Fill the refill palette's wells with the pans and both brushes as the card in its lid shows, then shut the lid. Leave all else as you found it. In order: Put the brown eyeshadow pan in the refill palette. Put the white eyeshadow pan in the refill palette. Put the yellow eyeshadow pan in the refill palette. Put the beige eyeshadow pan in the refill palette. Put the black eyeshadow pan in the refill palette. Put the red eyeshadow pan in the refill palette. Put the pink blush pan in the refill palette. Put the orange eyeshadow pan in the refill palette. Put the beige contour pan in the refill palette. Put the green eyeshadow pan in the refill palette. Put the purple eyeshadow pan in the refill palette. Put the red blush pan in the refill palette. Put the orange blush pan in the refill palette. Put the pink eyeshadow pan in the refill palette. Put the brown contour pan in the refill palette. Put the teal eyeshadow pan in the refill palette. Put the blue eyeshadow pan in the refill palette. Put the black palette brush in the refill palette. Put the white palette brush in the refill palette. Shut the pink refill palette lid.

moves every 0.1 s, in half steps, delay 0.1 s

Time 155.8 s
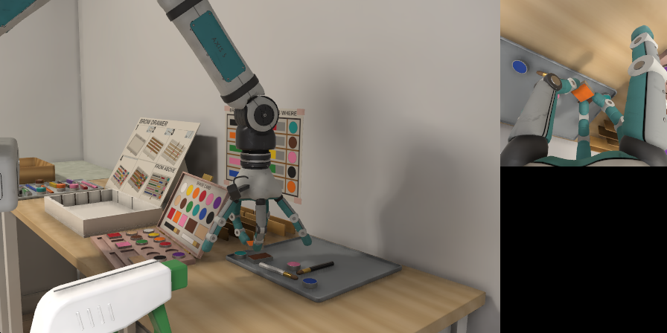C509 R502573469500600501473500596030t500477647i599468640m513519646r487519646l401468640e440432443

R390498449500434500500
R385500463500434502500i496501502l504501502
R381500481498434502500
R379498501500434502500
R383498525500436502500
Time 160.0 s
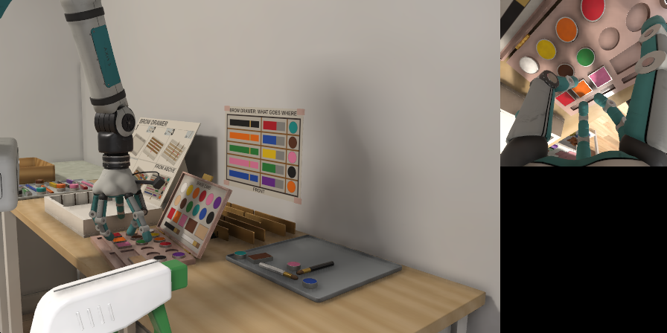C509 R427579506500600500413500450038t500473646i609465633m515522646r484521647l393465634e407424466

R522476420500546500500t500501500i501500499m500499500l495499495
R530484400500562500500r501499499
R538492393500570500500t500503499i500500501m499498499r502497499l498499498
R548498394500572500500t500500501i501500499m499500500r500500501l496499497
R562500399498572500500t500501500r500500501
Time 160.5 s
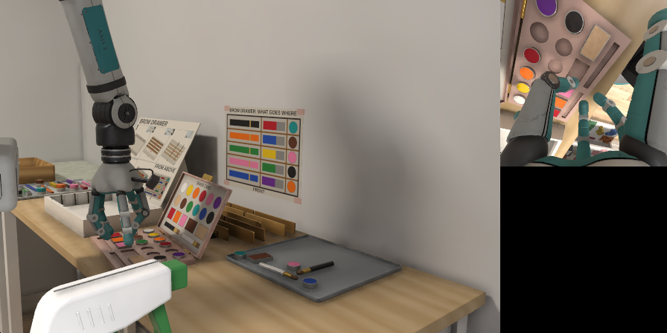C509 R433574484500600501400500495033t500475646i612463629m515520646r486519646l391465633e409418451

R575500409498572500500t500503499i499500501m498498499r501498499l498499498
R591500426498572500500t500501500i502499498m501501501r500501500l498499498
R607500448498572498500t500503499i502499498m499498500r502498499l501500500
R619498473498572498500t500499501i502499498m501501501r499501501l499500499
R625498494498572500500m500500501
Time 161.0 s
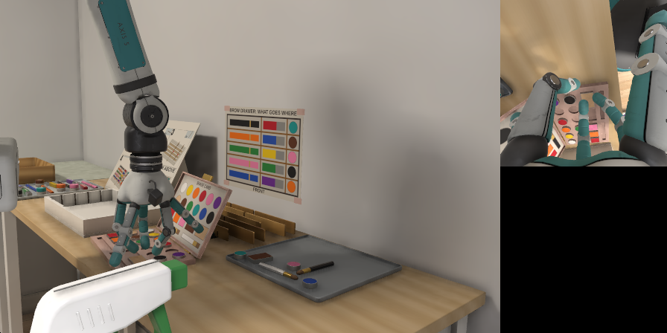C509 R456574462500600501420499560030t500477646i611464631m514519646r487518646l388463630e420418441

R627500512498572500500i502500498
R628500526498572500500r499501500
R628498532498570498500i501500499m500499500
R625500534500570498500i502499498
R623504534500570498500i503499497
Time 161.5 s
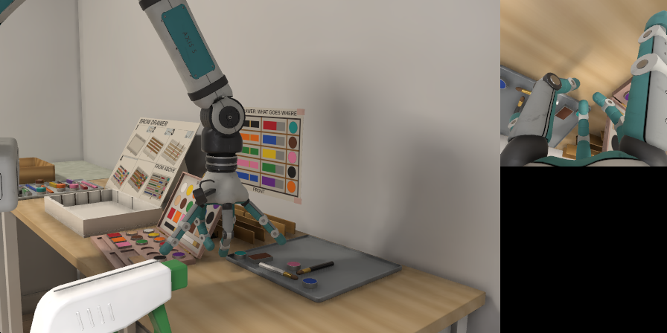C509 R491574466499600500477500597031t500477646i611464631m514519647r486519647l387463629e436429443

R620510529500566498500
R599518517500554498500i501499498
R576522507500540498500i501499498
R550516503500526498500i502499498
R528510499502516498500i502500498
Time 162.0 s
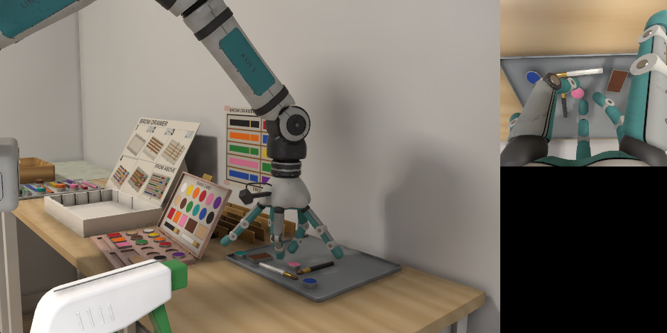C509 R521578473499600500532501595031t500477647i610464631m514519647r486519647l387463629e452445446

R512504497
R502502498500502498500i502499498
R500498500i504499496
Ri504499496
hold
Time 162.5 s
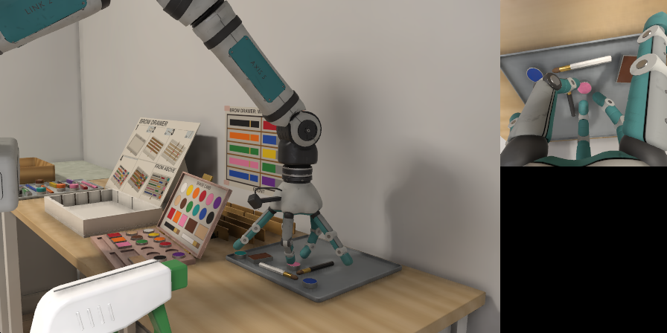C509 R525580473500600500539500592031t500477647i611464631m514519647r486519647l387463629e454448446

Ri503499497
hold
hold
Ri502499498
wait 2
R498512500
R498522500
R498520500
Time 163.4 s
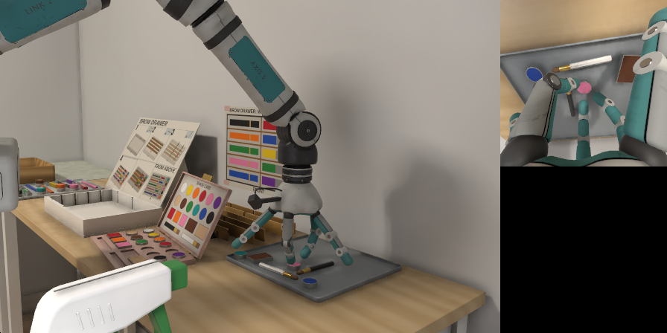C509 R525581473500600500539500592031t500477647i613463629m514519647r486519647l387463629e454449446

R498512500t500502500m498498499r501499500
R498506498t500505500m497496499r503496500
R498502498t500503499i499500501m497497499r502498499l501500501
Rt500501500i499500500m499499500r501499500l501500500
Rt500502499r501499499
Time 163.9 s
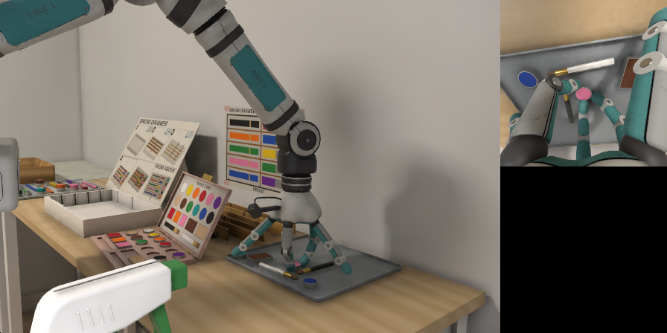C509 R525584473500600500539500592026t500479647i613463629m513517647r487517647l387463629e455451447

Rt500505498i498501501m498497498r503496498l503501503
R500496498t500506497i497501503m497496498l504501503
R500486498i496501503l505502504
R496472498t500505498i496501503l506502505
R477466490500504500500l506502505
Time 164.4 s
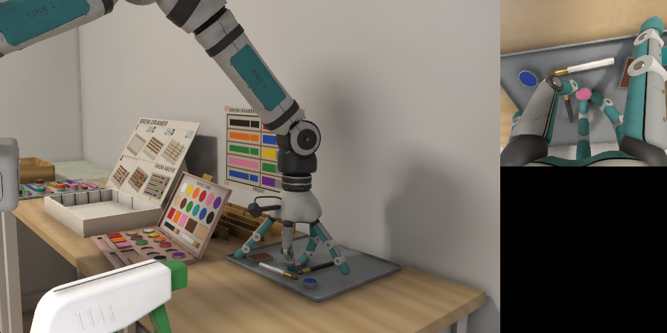C509 R525583473500600500539500592024t500480646i607465635m512516646r488517646l392465633e455450447

R456466480500508500500i495502504l505502504
R429466469500514500500i495502504l506502504
R405466465500520500500l506502504
R390476469500524502500i499500500l506502504
R383488479500526502500
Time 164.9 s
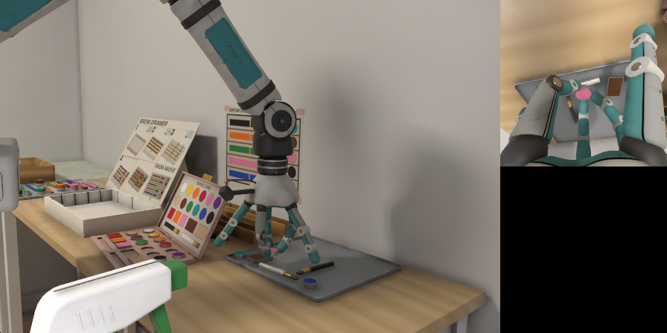C509 R510574467501600500548500587024t500480646i600467640m512516646r488517646l399468638e445436443

R382496493500526502500i501500499l505502503
R383498509500526502500i497501502
R389500530500528500500
R399504549500528500500
R415510568500528502500
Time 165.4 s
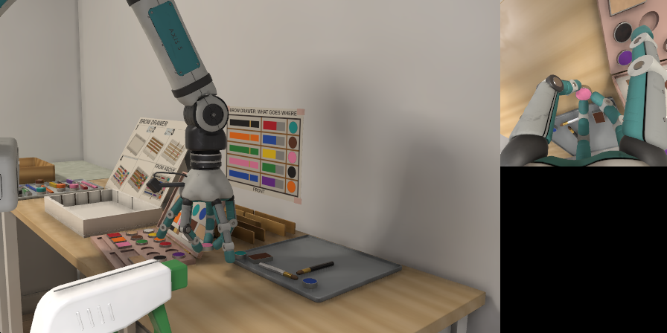C509 R478573468501600500569500572024t500480646i598468641m512516646r488517646l406470642e429424444

R432518580502530502500
R453522576502526502500
R470522561502518502500
R484518543502512500500
R492512525502508500500
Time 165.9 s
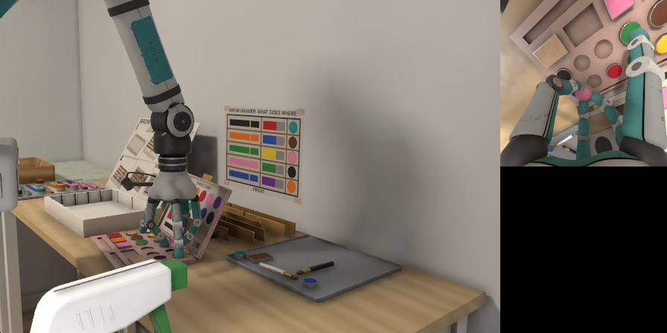C509 R461578488500600499585500553024t500480646i597468642m512516646r488517646l406470643e424426455

R495504512
hold
hold
hold
hold
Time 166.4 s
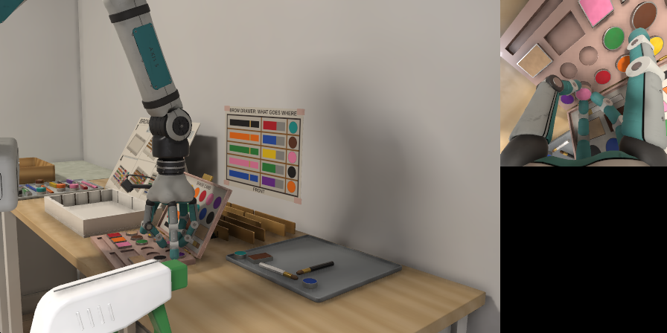C509 R460580491500600500587500550024t500480646i597468642m512516646r488517646l406470643e425428458

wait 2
R500504498
R500510498t500503499m498497498r502497499
R500510498t500501500m499499500r501499500
R498508498t500499500m500501500r500501500
Rm501501500
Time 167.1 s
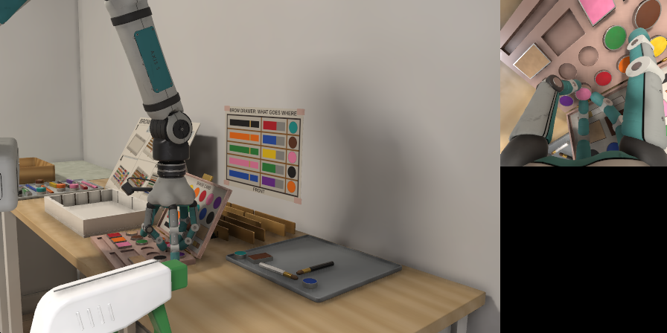C509 R460582492500600500587500550025t500480647i597468642m512516646r488517647l406470643e426429459

Rr499501500
Rt500499500m501501500r499501500
Rt500497500m502502500r498502500
R500496496t500496500r498503500
R500494496m501502500
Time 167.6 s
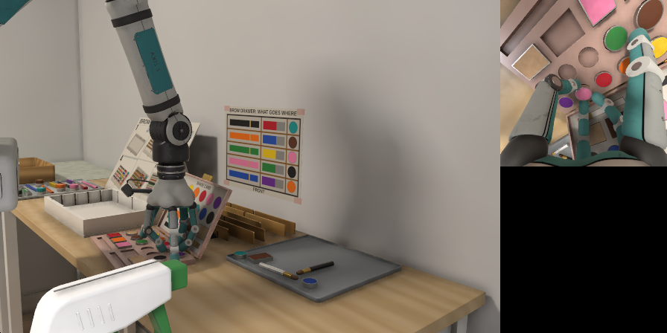C509 R460582492500600500587500550028t500478646i597468642m513518646r487518646l406470643e426429459

Ri506498496r499501500l493498496
R498496498i510497493l489496493
Ri513496490l487495491
Rl489496491
R500496498i507498494l491497493
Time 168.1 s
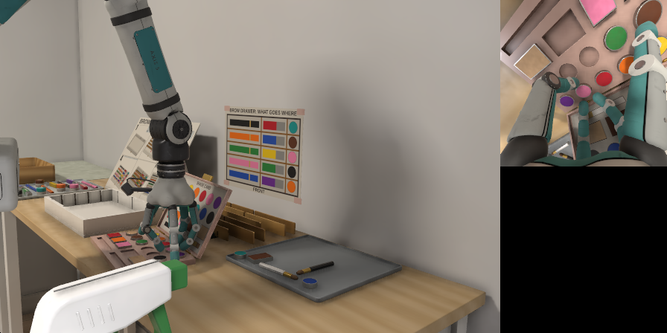C509 R460582491500600500587500550034t500475646i605466636m514520646r485520646l397467637e426429459

R500488498i505499496l494498495
R501476494t500498500i503499497m501502500r499501500
R502472474r499502500l499500499
R507472450l498499498
R516474419500512500500m501501500
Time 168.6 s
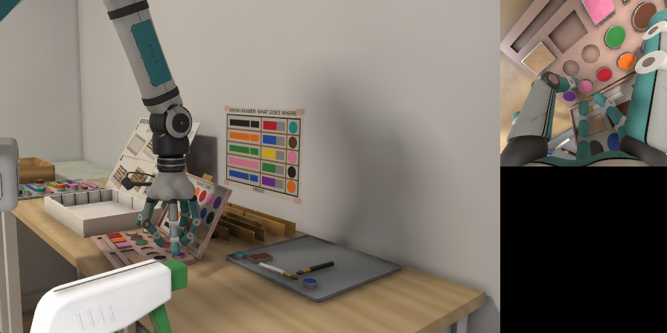C509 R460578489500600500586500550036t500474646i612464630m515521646r485521646l390464632e424426456

R524478394500526500500l497499497
R535486385500542500500l499500499
R545494390498556500500
R560498401498560500500l499500499
R570500416498558500500
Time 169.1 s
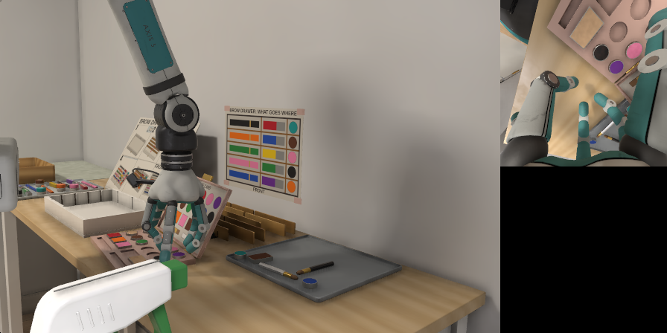C509 R468573462500600501598500522038t500473646i612463629m516522646r484522647l388464630e425421440

R578500439498554500500
R584500466498550500500
R585500498498548500500
R584498524498548498500
R577498552500552498500
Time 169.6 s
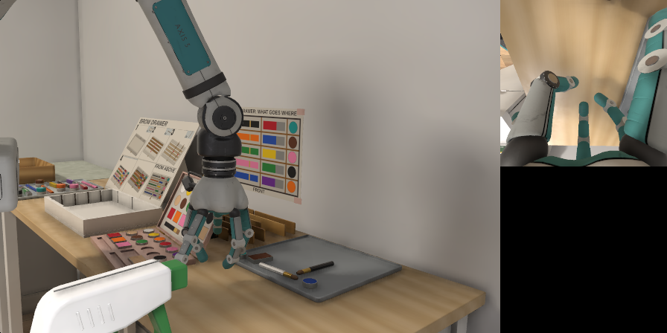C509 R490573450499600500596501471038t500473646i612463629m516522646r484522647l389464631e436426434

R565502575500556500500
R549508593500560500500
R535514602500560498500
R518518588500552498500
R506520569502540498500
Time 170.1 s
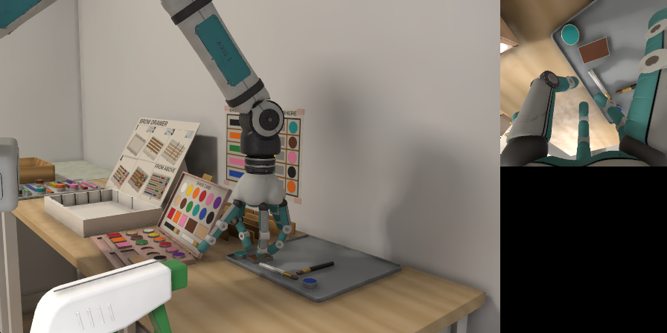C509 R507575471499600499567500426038t500473646i612463629m516522647r484522647l389464631e444437445

R500516546502526498500
R498510526502516498500
R497506510
hold
R500498498500500500500
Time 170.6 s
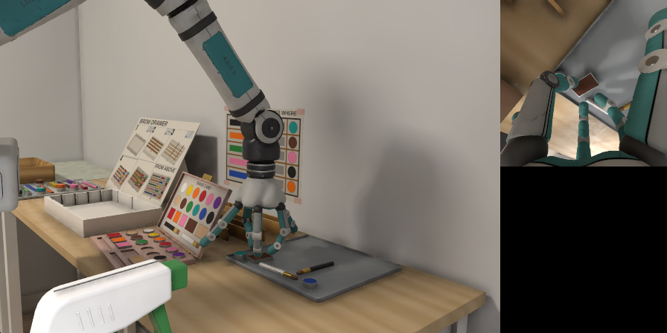C509 R507580483500600500548500412038t500473646i612463629m516522647r484522647l389464631e446441452

hold
hold
hold
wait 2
R500508498
R500516498
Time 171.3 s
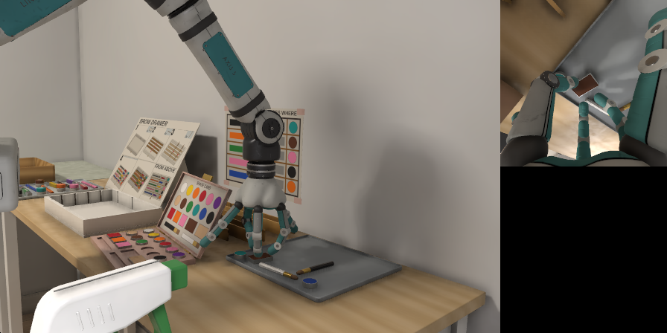C509 R508580483500600500548500412038t500473646i612463629m516522647r484522647l389464631e446442452

R498514498
R498506500
R496502500
R496502500
R498504500
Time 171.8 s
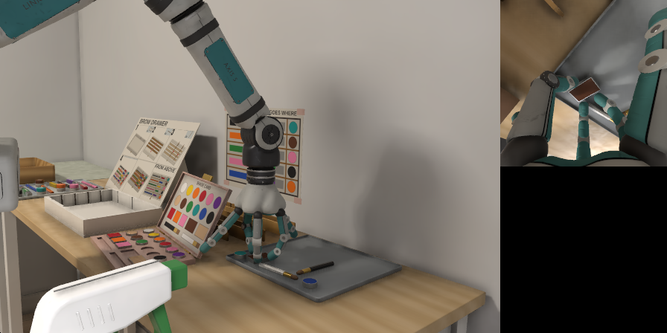C509 R507583483500600500548500412038t500473646i612463629m516522647r484522647l389464631e447443453

R498506500t500501500m499499500r501499500
R498504500t500505500m497496500r503496500
R498502498
R500500498t500505500m497496500r503496500
Rt500501499m499499499r500499499
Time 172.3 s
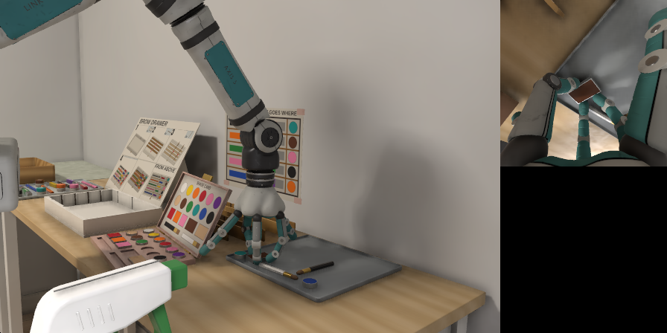C509 R507584484500600500548500412032t500476647i612463629m514519647r486520647l389464631e448444453

Rt500504498i497501503m498497498r502497498l500499500
R498498498t500506497i495502505m498496497r502496497l504501503
R498486498i494502505l506502505
R499472494i494502505l506502505
R494468473500502500500i494502505m498496499r502496499l506502505
R487470449i494502505l506502505
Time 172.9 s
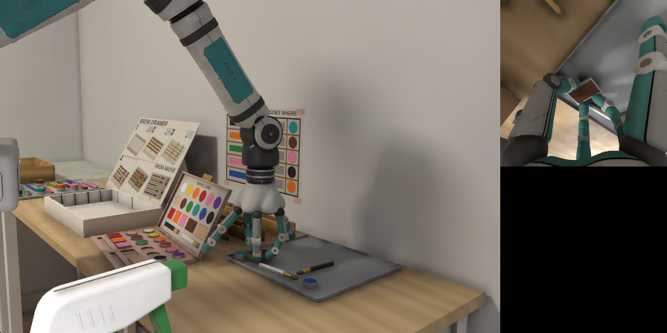C509 R507582483500600500548500412031t500477646i607465634m513519646r487519646l394465635e447442452

R478470418500490500500i494502504l505502504
R464470396500476500500i495501503l502501502
R448478393500464500500i497501502
R435488399500454500500i496501503l499500499
R423494420500452502500
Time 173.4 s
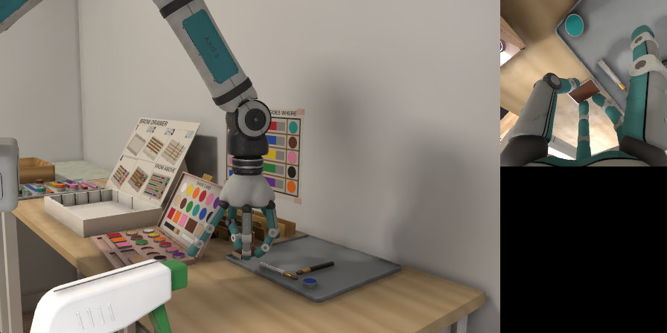C509 R499574461500600500561500421031t500477646i599468640m513519647r487519647l399467639e440431440

R415498448498454502500
R406500477498454500500i500500499
R399498502500452500500
R394498532500446500500
R394500556500440502500i497501501m499495498
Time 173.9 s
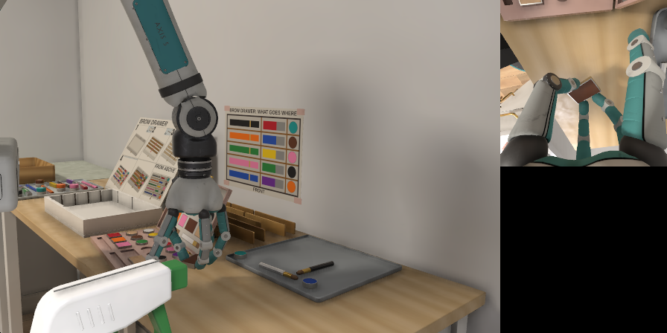C509 R474574450501600500590500457031t500477646i596469642m513519647r487519647l402469641e428421435

R401500573500436502500
R412502584500436502500
R423508591500436500500
R431516592502438502500
R446520581502446502500
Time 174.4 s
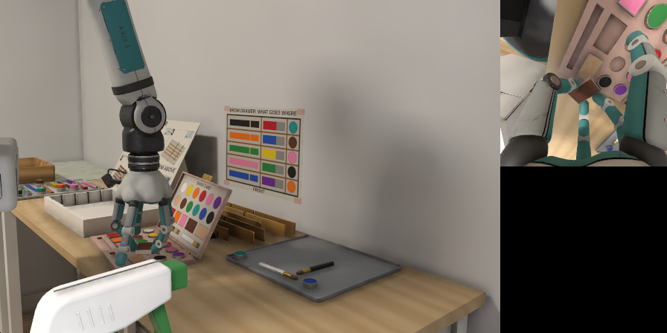C509 R449575471501600499599499516030t500477647i594470642m514519647r487519646l402469641e417419446

R464520565502458502500
R478514544502472502500
R486510525502484500500r500496498
R493504511
hold
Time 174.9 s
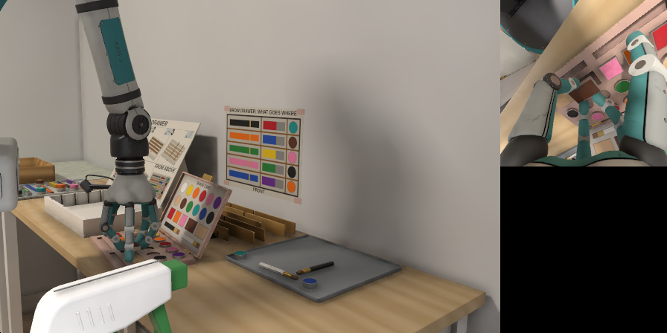C509 R439580486500600500587500549030t500477647i593470643m514519647r487519646l402469641e415422457

R500498500
hold
hold
hold
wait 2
R498506496
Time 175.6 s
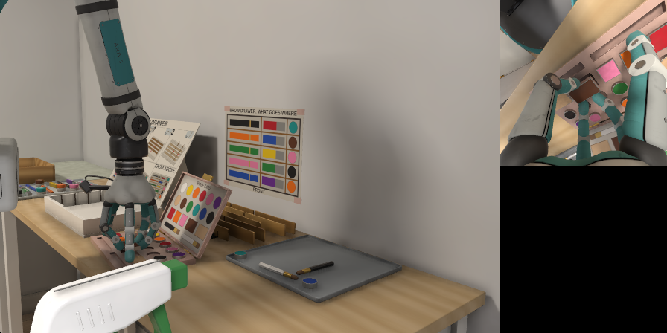C509 R439580487500600500587500550031t500477647i593470643m514519647r486519646l402469641e415423458

R498512496500502500500t500504498m499497498r500497499l497499498
R500510498t500502500m500499500r500499500l499500499
R500506498t500499500m501500500r500501500l499500500
Rm501501500
Rt500499500r499501500
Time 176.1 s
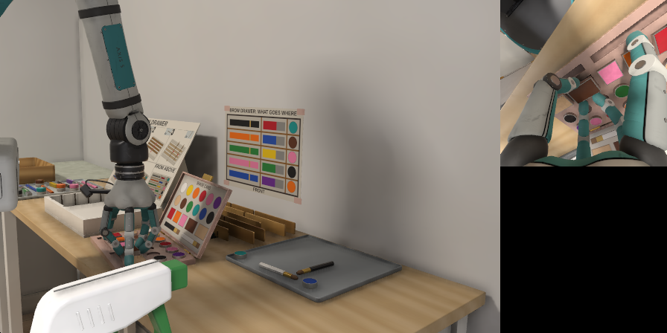C509 R439582487500600500587500549032t500476647i593470643m514519647r486519646l403469642e416424459

Rt500499500m501501500
Rt500497500i501500499m502502500r498501500
R500496498l501500500
R500494498t500497500l501500501
Rt500499500i507498496m500501500l494498496
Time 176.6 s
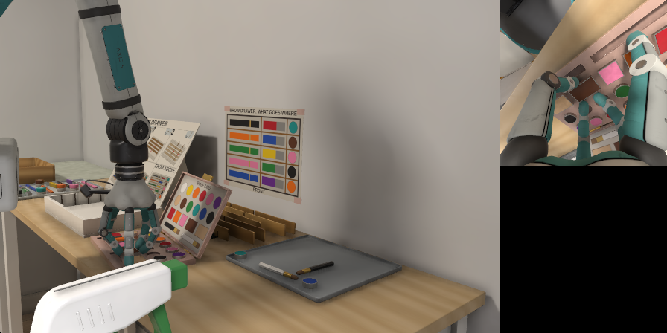C509 R439582487500600500587500549036t500473647i594470642m516521647r485521646l402469641e416424459

R498498498i512496493l489496492
Rt500501500l489496491
Ri512496492l492497493
R500496498i508497494
R500486498i506498495
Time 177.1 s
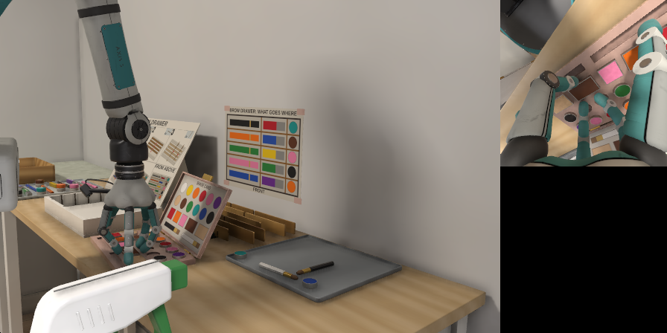C509 R439582487500600500587500549038t500473647i606466635m516522647r485521646l393465634e416424459

R500476496500498500500t500498500i503499497m501501500r499502500l496499497
R508476483500486500500t500495500m503504500r497505500
R521482470500474500500t500491500i502499498m505507500r495507500
R532484463500464500500t500489500i503499497m506509500r493509500l497499497
R534482457500458500500t500489500m507510500r493510500
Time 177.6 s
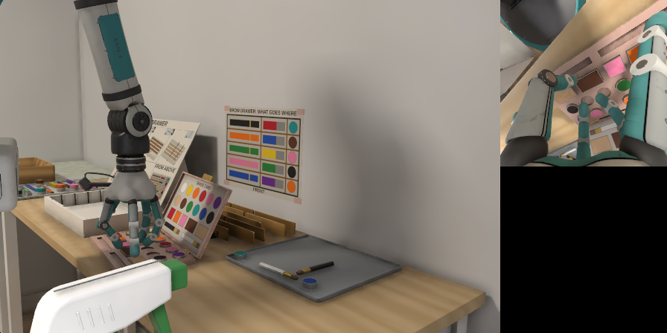C509 R441577484500600500582500558046t500469647i610464631m518525646r482525646l390464632e415421454

R539484451500452500500t500489500i501500499m507510500r492510500
R543486450500450500500t500489500i501500498m507510500r493510500
R547488452500448500500t500488500m507510500r493510500
R549490454500448498500t500488500i503499497m507510500r493510500
R550494457498448498500t500488500i502499498m508510500r493510500
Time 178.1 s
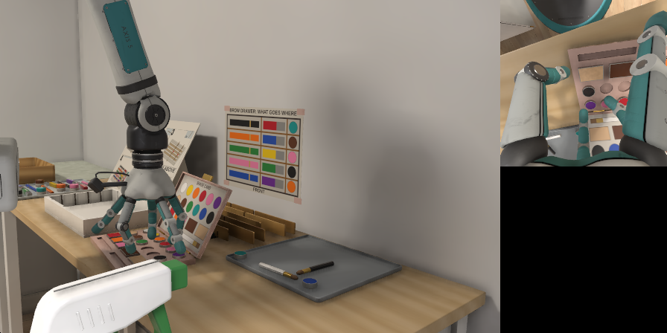C509 R453573471499600501548500588080t500451647i610464632m528539647r472539646l388464629e418419445

R552496461498448498500t500489500m508510500r492510500
R556498465498448500500t500489500i503499497m508510500r492510500
R557500467500450500500t500489500m507510500r493510500
R559500473500450500500t500488500m507510500r493510500
R560500478498448498500t500488500m507510500r493510500
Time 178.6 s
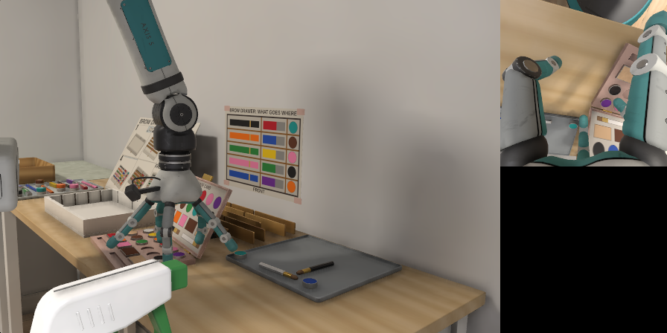C509 R468573461499600501500499600116t500434647i611464631m539553647r461553647l387464629e425421440

R562500486496448498500t500488500m507510500r493510500
R563502494494448497500t500488500m507509500r493510500
R562504506494448497500t500489500m507509500r493509500
R559506518494450499500t500492500m506508500r494508500
R552506525494454499500t500495500
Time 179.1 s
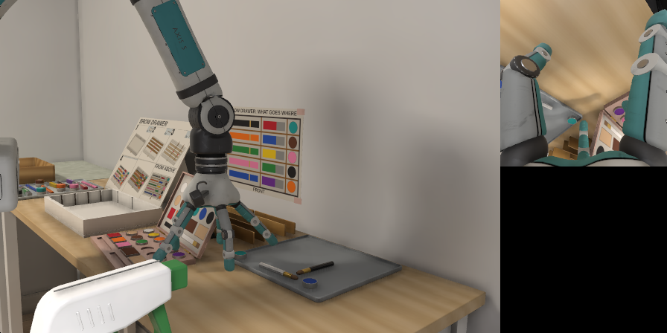C509 R486574459501600497451503587153t500415647i611464631m550568647r451568647l387464629e433426440

R544506526492458499500m501502500
R534506525492466499500
R526506525494472499500
R516504520494478497500
R509502513494486497500
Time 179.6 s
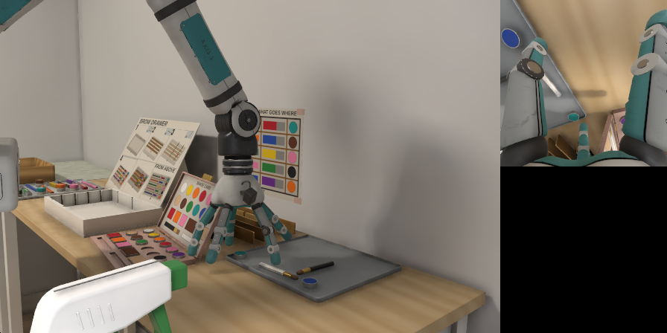C509 R497576466502600491423508563158t500410647i611464631m553573647r447573647l387464629e440432446

R503500506498494500500
R500498500500498500500
hold
hold
hold
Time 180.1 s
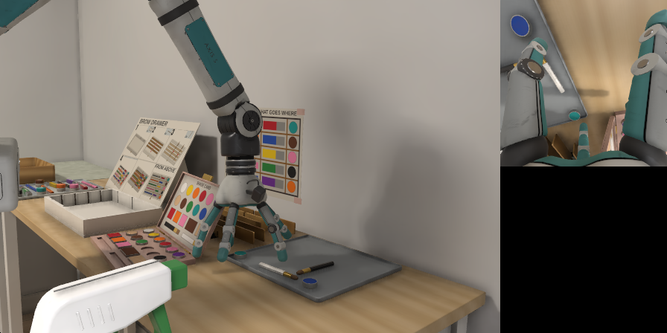C509 R499576468504599488418510557158t500410647i611464631m553573647r447573647l387464629e440434448

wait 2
R500508498
R500516500
R498516500
R500510498
R504504498
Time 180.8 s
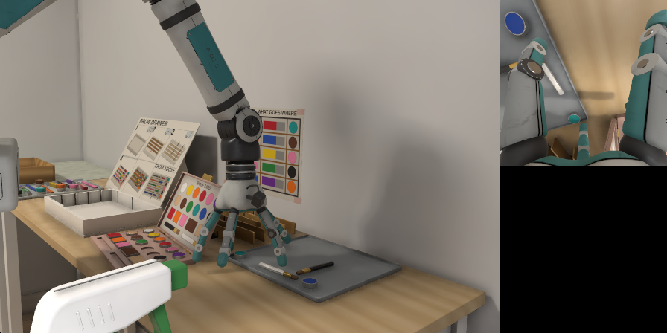C509 R499579468504599488419510557158t500410647i611464631m553573647r447573647l387464629e442435448

R506500497
R508498497
R512500497
R516504496
R520506496
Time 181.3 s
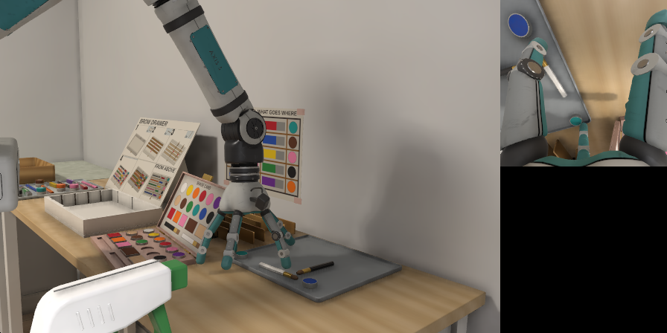C509 R501580468504599488418510557158t500410647i611464631m553573647r447573647l387464629e443437448

R526502496
R529498495
R529498493
R529498495
R515492495504500500500
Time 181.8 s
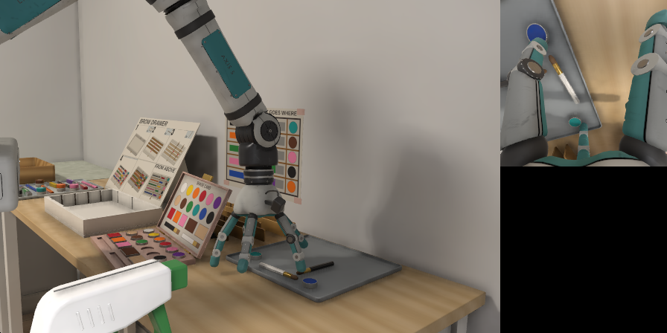C509 R508581467504599488419510557158t500410647i611464631m553573647r447573647l387464629e447440448

R502486496508500503500t500502500i501500499m499499500r501498500
R498482496512500503500t500505500m497496500r503495500
R501482494516500504500t500508500m495493500r505493500
R502486498512502503500t500510499i502499498m494492499r506492499
R502494502504504502500t500510499m494492499r506492499
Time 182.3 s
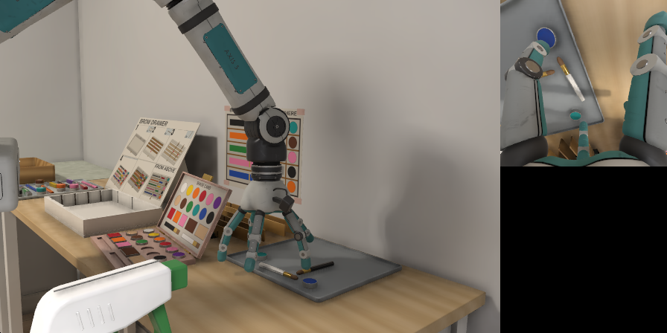C509 R510578467501600497418503558154t500415647i610464632m550569647r450568647l387464629e447439444

R499498506500508500500t500508499m494492499r506491499
R497498508500514500500t500506500m494492500r507491500
R497496512500518500500t500506500m494491500r507491500
R496496516500522500500t500506500m493491500r507491500
R496498518502526500500t500507500m493490500r507491500
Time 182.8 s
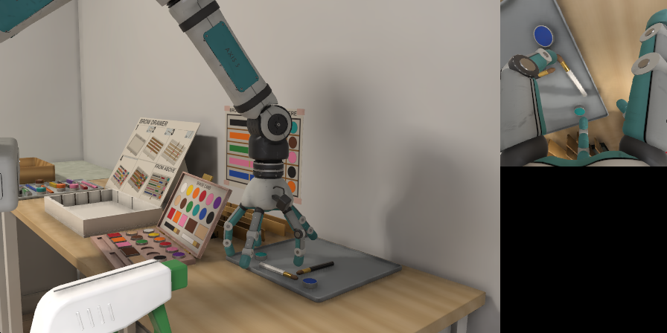C509 R511577469500600498425501566124t500427646i612464630m541556647r460555646l387464629e447439445

R496498520502528500500t500508500m493490500r507490500
R498496522500530500500t500508500m493490500r507490500
R498498524500532500500t500508500m493490500r507490500
R496500524502532500500t500508500m493490500r507490500
R496500524502532500500t500508500m493490500r507491500
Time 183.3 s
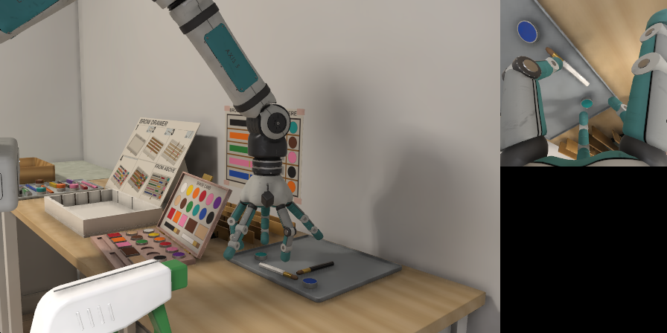C509 R510577475500600499446501584094t500439646i612464630m531542647r470542646l387464629e446440448

R498500524500534498500t500509500m493490500r507491500
R498502522500534498500t500510500m493490500r507491500
R496504522502530500500t500511500m493490500r507491500
R496506520502528500500t500512500m493490500r507491500
R496504518500526500500t500512500m496494500r506492500
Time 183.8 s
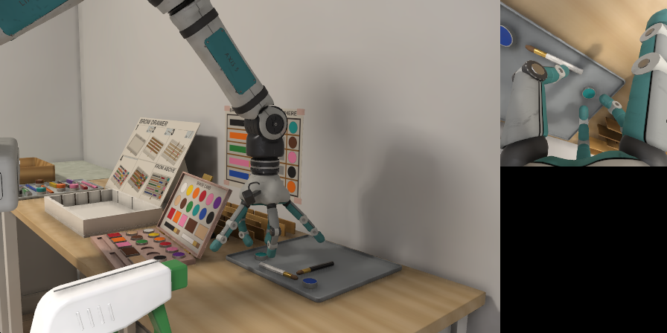C509 R509578482500600500475500597062t500453646i612464630m521528647r479529646l387464629e446441451

R498502516500522500500t500512500m497496500r503496500
R499502512502518500500t500511500m498497500r502496500
R497502510502516500500t500511500m498498500r501498500
R497502506500510500500t500502499m497497499r502496499l501500501
R498500502500506500500t500501500m499499500r501499500l500499500
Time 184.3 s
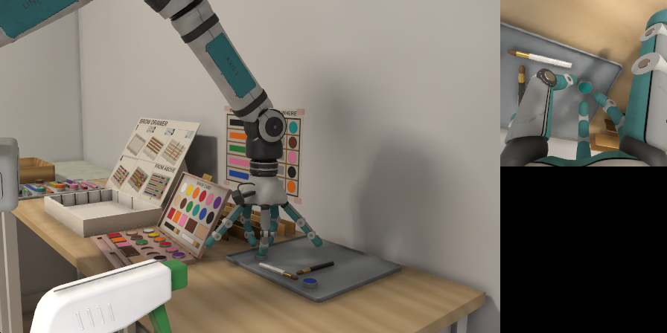C509 R509579487500600500495500600038t500470647i612464630m516521647r485521647l387464629e446443453

Rt500502500
R500498498t500502500m499499500r501499500l501500500
Rt500505498i498501501m497496498r503497498l503501502
Rt500501500i501500499m500501500r500501500l499500499
Rt500501500i502499498m501501500
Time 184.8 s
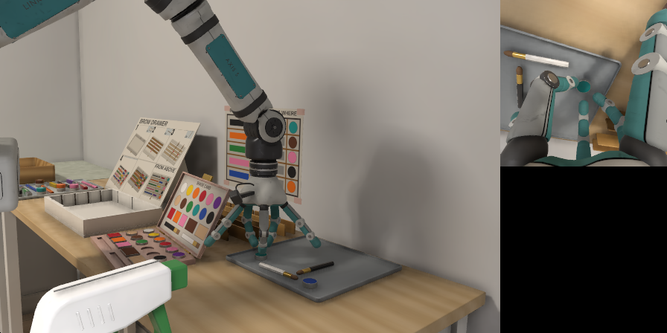C509 R509580487500600500498500600033t500474646i611464631m514519646r486519646l389464631e447443454

Rt500500501r498502501
hold
hold
R498512498
R496524496t500501500m499499500r500499500
